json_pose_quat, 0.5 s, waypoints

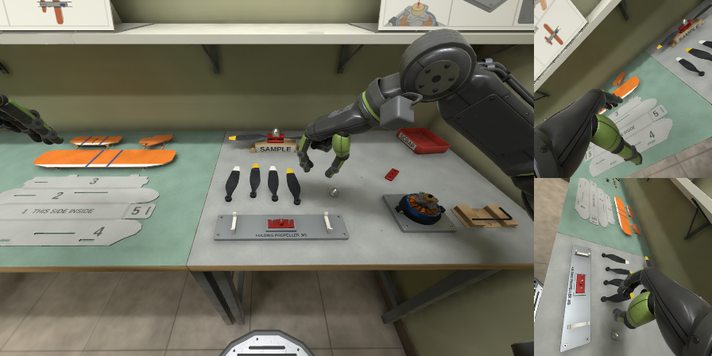R 409 -108 135, -1 -1 -100, 53 85 -1, 29, tips 15 25 125, 24 69 125, 7 69 125, -10 40 66, -21 39 60. L 333 369 219, 0 0 -100, -100 0 0, 96, tips 15 12 123, 21 -106 124, 4 -106 125, -13 -107 122, -28 -104 102. Base. Head 0 43. Camera 104 1 393, 73 0 -68, 0 -100 0
{"right": {"position": [0.409, -0.108, 0.135], "rotation": [0.005, -0.277, -0.961, 0.006], "gripper": 0.029, "thumb": [0.015, 0.025, 0.125], "index": [0.024, 0.069, 0.125], "middle": [0.007, 0.069, 0.125], "ring": [-0.010, 0.040, 0.066], "little": [-0.021, 0.039, 0.060]}, "left": {"position": [0.333, 0.369, 0.219], "rotation": [0.000, 0.708, -0.707, -0.001], "gripper": 0.096, "thumb": [0.015, 0.012, 0.123], "index": [0.021, -0.106, 0.124], "middle": [0.004, -0.106, 0.125], "ring": [-0.013, -0.107, 0.122], "little": [-0.028, -0.104, 0.102]}, "base": [0.000, 0.000, 0.000], "head": [-0.001, 0.751]}

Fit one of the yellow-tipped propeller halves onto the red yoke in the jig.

{"right": {"position": [0.449, 0.017, 0.095], "rotation": [-0.002, -0.114, -0.993, 0.009], "index": [0.023, 0.069, 0.125], "middle": [0.007, 0.068, 0.125]}, "left": {"position": [0.334, 0.370, 0.218], "rotation": [0.001, 0.707, -0.707, -0.001]}, "head": [-0.003, 0.751]}
